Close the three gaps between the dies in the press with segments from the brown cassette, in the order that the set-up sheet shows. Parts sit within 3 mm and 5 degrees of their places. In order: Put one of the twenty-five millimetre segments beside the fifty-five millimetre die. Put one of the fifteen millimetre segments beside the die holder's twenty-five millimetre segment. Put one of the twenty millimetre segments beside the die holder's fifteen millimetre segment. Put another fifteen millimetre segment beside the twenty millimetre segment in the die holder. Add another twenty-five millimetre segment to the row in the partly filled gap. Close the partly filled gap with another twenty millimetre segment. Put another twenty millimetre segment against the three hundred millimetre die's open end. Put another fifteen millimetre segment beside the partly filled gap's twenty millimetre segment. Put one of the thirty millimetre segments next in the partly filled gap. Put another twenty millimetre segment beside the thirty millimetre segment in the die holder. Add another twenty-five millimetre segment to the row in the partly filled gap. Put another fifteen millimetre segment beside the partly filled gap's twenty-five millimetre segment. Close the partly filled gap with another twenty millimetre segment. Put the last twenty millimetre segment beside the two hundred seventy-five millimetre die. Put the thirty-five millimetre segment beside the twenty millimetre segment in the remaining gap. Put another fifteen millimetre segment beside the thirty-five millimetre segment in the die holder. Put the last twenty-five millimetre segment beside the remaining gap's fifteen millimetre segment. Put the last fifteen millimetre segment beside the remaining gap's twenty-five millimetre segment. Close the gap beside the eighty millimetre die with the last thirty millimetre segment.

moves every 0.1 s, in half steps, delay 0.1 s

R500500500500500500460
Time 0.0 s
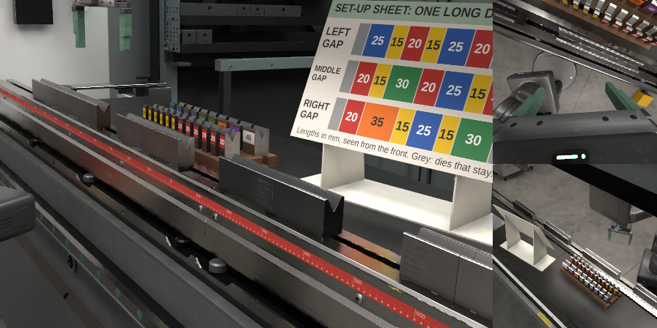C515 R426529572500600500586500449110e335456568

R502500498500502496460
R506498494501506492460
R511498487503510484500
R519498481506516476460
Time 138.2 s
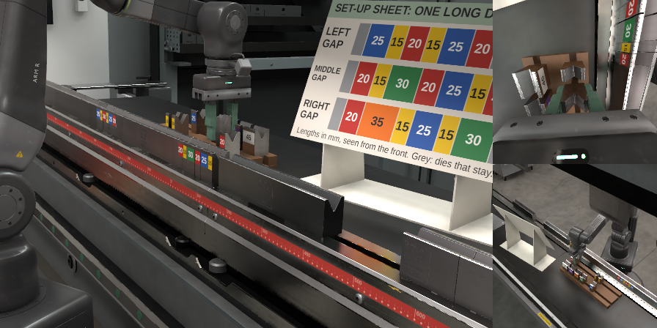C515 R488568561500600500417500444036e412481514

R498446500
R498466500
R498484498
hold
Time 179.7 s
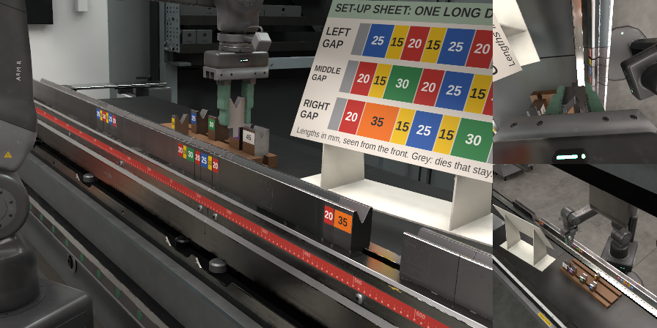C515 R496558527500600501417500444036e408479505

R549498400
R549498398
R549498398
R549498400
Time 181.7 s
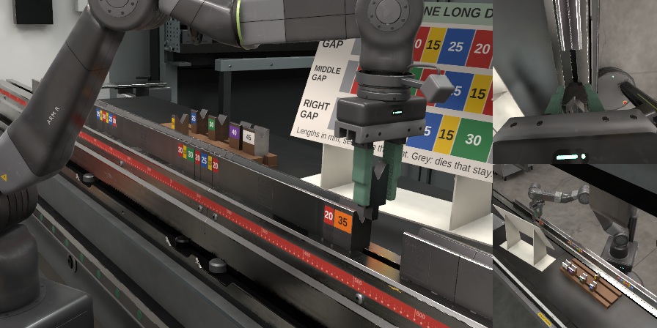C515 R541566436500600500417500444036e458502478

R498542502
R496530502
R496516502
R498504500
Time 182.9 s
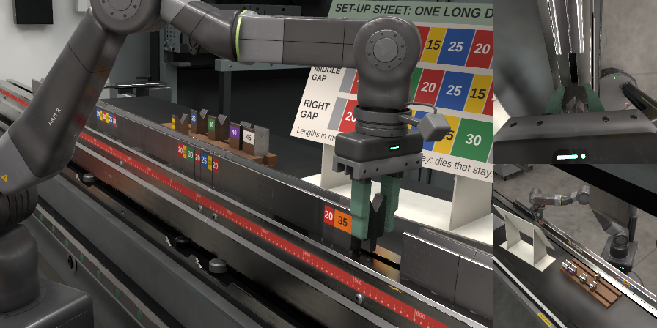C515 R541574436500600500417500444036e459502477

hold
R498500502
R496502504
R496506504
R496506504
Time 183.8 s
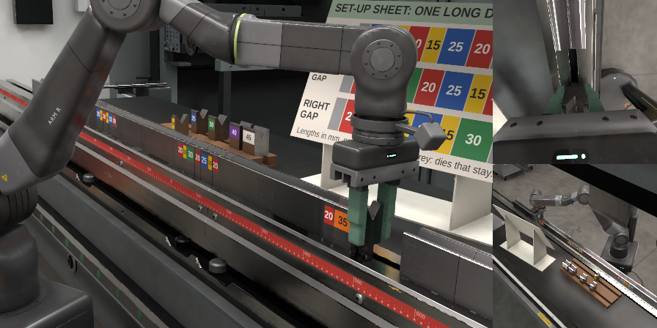C515 R540577437500600500418500443036e458502478

R496508504
R496508502
R496506502500500500519
R498504502
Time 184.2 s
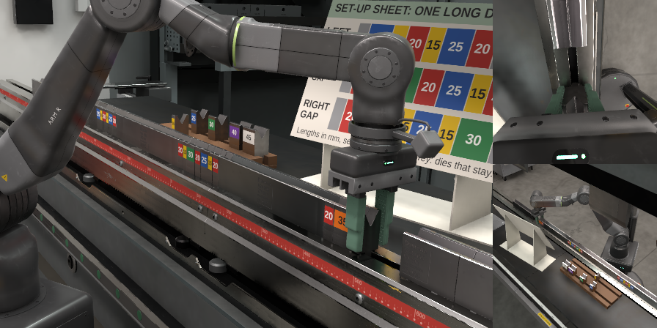C515 R540579437500600500418500443036e458502478

hold
hold
R498498500
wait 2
R498480502
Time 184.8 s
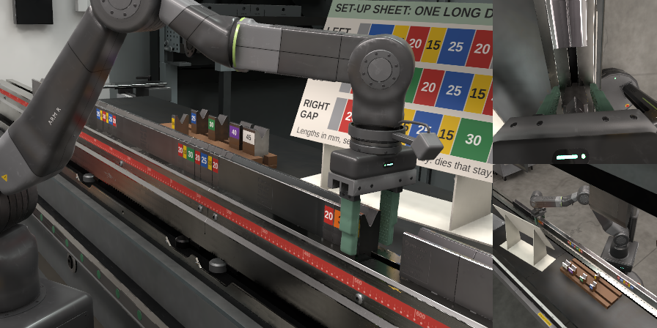C515 R540580437500600500418500443055e458502478

R498460502
R498440500
R496434502
R493440515
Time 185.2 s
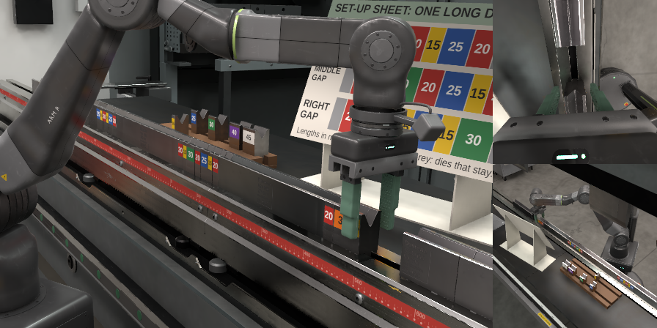C515 R540572437500600500418500443055e457501478

R486456531
R478472554
R471486572
R464494587
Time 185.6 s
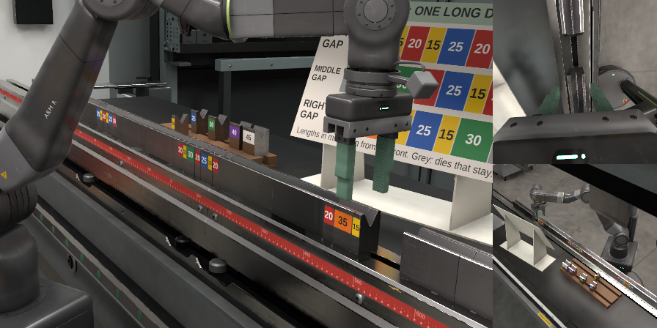C515 R537562444500600500418500443055e453497482

R460498595
R459498599
R459498601
R459498601
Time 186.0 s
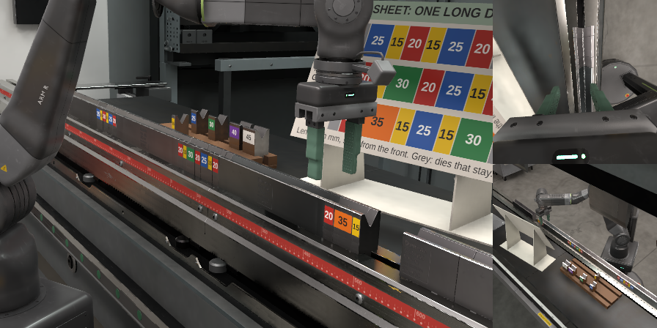C515 R528562466500600500418500443055e439488493

R459498599
R459500599500500500500
R461500599
R459498599
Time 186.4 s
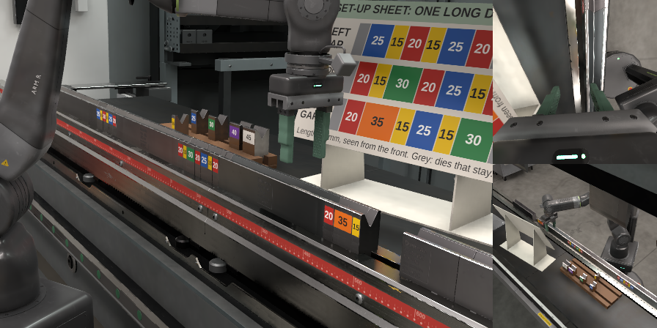C515 R520562488500600499418500443055e429484500

R459498599
R459498601
R461498601
R461498599
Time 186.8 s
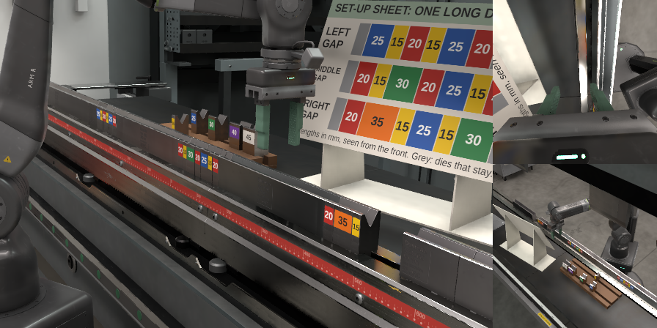C515 R513562507500600499418500443055e423482504

R461500599
R459500599
R459498601
R459498601
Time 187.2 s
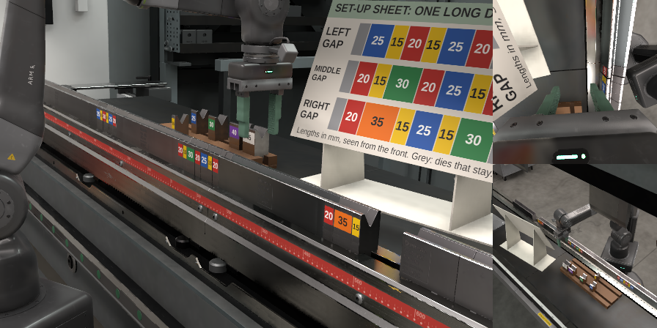C515 R505562529500600499417500444055e417481508

R461498599
R461500599
R461500599
R461498599
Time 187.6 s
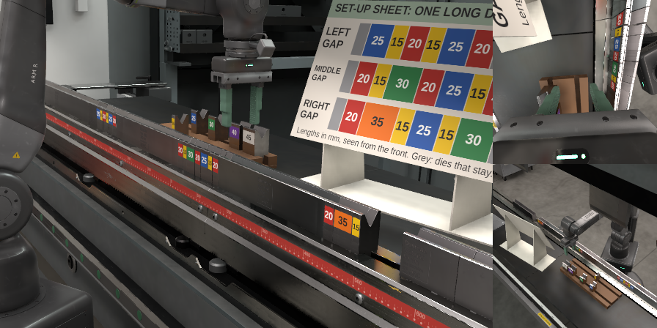C515 R496562551500600499417500443055e415481513

R461498599
R461500601
R463500601502502500500
R463498599
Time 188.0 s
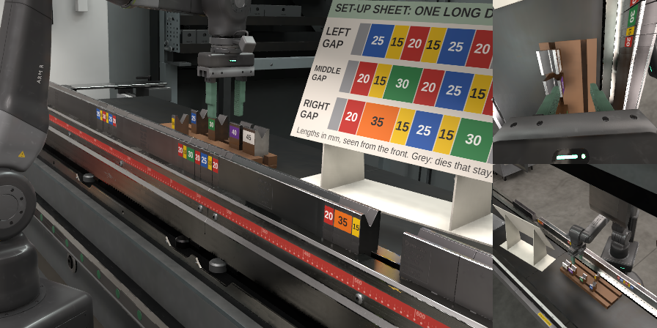C515 R487562575500600499417500444055e415483522

R463498599
R461498599
R463500597
R466500587
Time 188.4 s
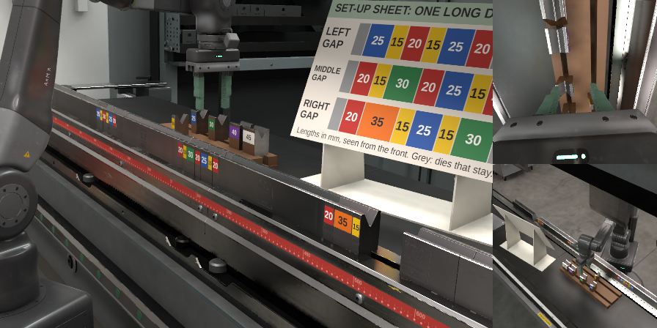C515 R480562597500600499417500444055e416487533

R471500574
R478498556
R485498539
R490498523
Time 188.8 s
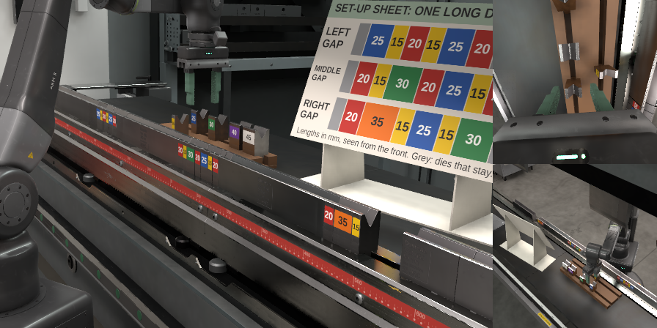C515 R474562612500600500417500444055e417490541

R493498513
hold
hold
hold
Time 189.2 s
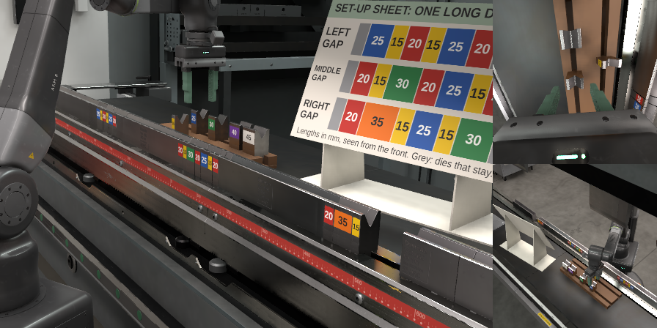C515 R473562615500600500417500444055e417491542

hold
hold
R500500496
R500500494
R500498496
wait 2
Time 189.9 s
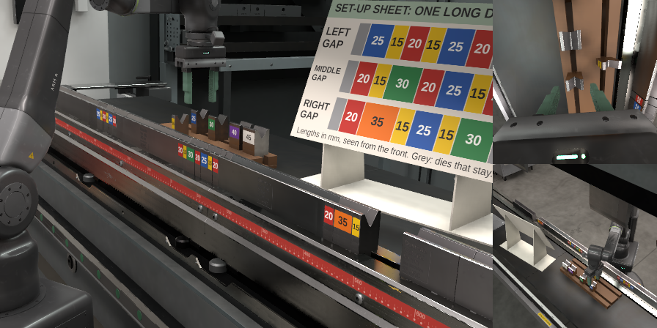C515 R473562614500600500417500444055e417490542

R500512498
R500526498
R498544498
R498556498
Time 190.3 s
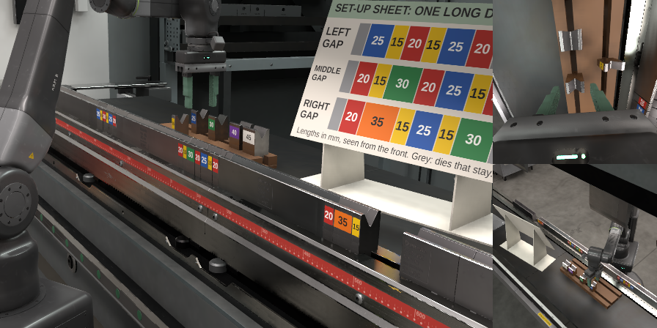C515 R474566614500600500417500444055e417491542

R498556498
R500546498
R500530498
R500516498
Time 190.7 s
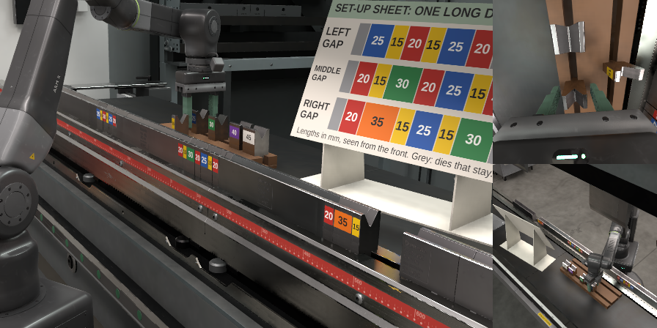C515 R473577614500600500417500444055e418492545

hold
R498500498
R498500498500500500460
R498500500500500500460
R500498500500500500460
R500498498
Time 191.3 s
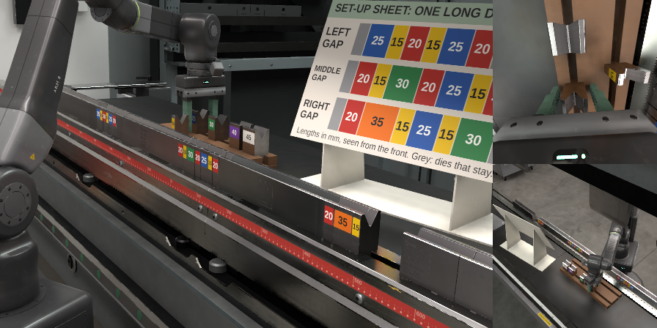C515 R473579614500600500417500444055e418492545

R500498498500500500460
R498498498500500500490
R498496498500500500490
R498486498500500500490
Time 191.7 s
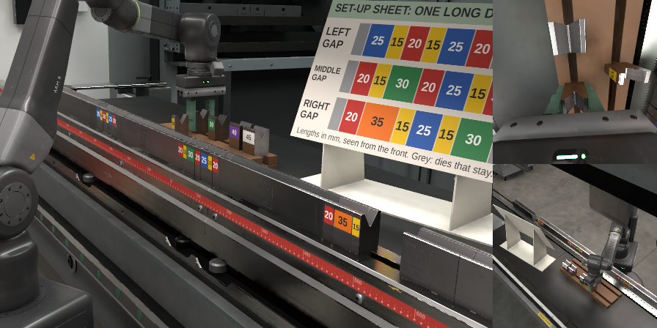C515 R473579614500600500417500444036e418492545

R500472498
R500452498
R500434498
R498424498
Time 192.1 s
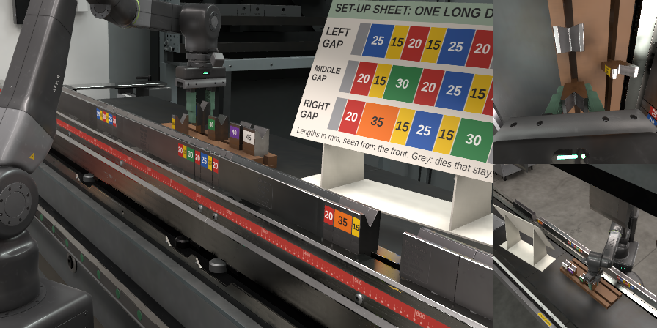C515 R473570614500600500417500444036e417491543

R498428498
R500446498
R500466498
R500482498
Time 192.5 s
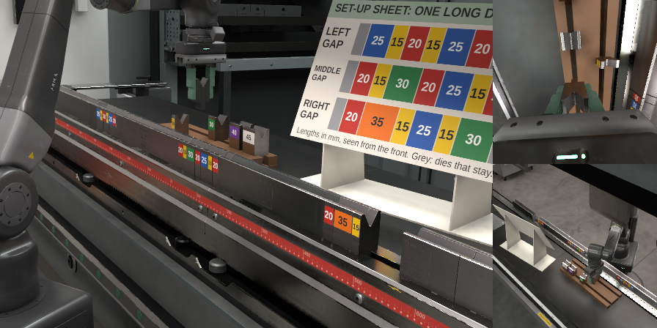C515 R473558614500600500417500444036e417490542

hold
hold
hold
R503496486
R510496467
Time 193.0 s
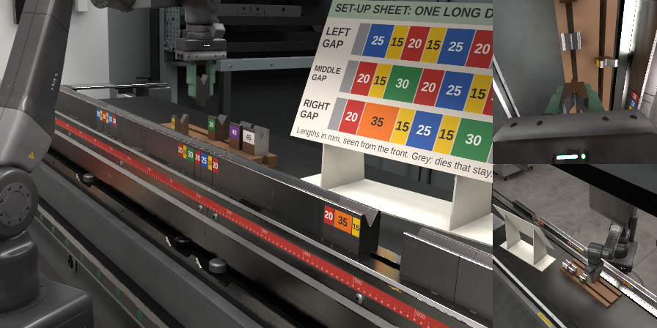C515 R474558614500600500417500444036e417490542

R518496443
R525498424
R530496408
R533496399
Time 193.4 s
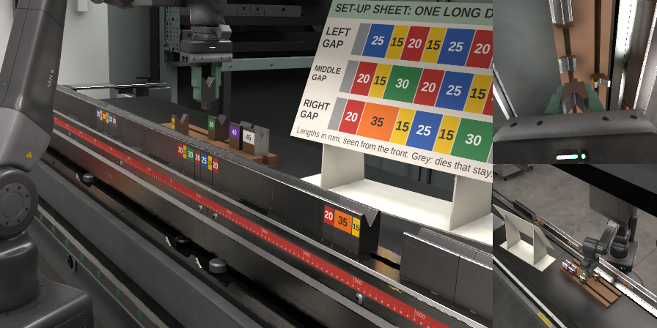C515 R478558601500600500417500444036e416487535

R535496395
R537496395
R537496395
R535496395
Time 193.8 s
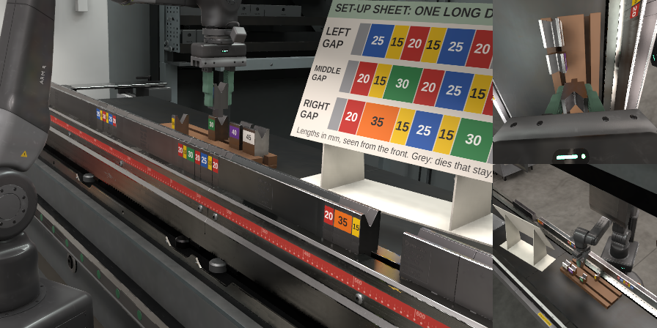C515 R487558576500600500417500444036e414482520

R535496395
R537496395
R537496395
R537496397
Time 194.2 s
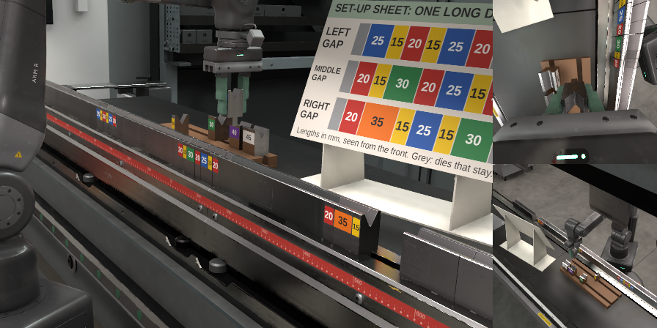C515 R494558556500600500417500444036e414481514

R537496397
R537496397
R537496395
R539496395
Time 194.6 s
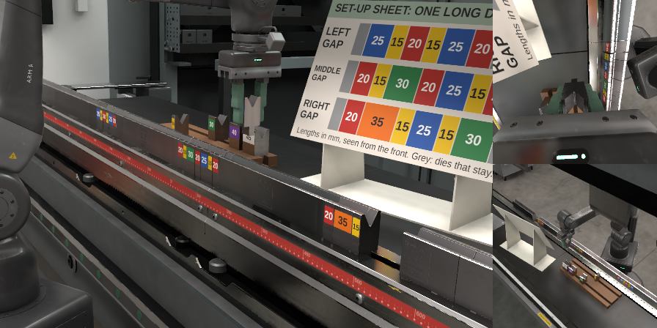C515 R502558534500600500417500444036e415481509

R539496397
R539496397
R539496397
R539498399
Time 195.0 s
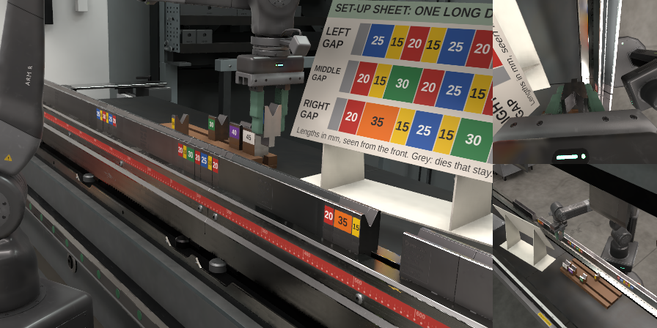C515 R512558508500600500417500444036e421482504

R539496399
R539496399
R541496397
R541498399
